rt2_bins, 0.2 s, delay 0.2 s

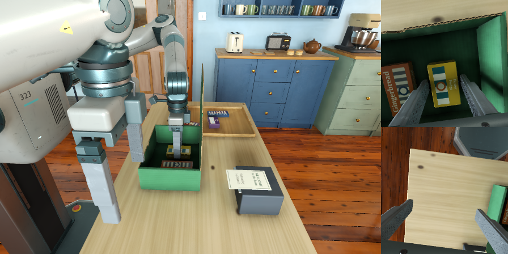R 491 -311 235, 0 0 -100, 0 100 0, 128. L 537 69 31, 0 0 -100, -1 100 0, 65. Base. Camera 615 -571 497, -4 87 -50, 100 5 1

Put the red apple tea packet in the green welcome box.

0 128 128 128 128 128 128 0 129 148 155 128 128 117 114 128 128 128
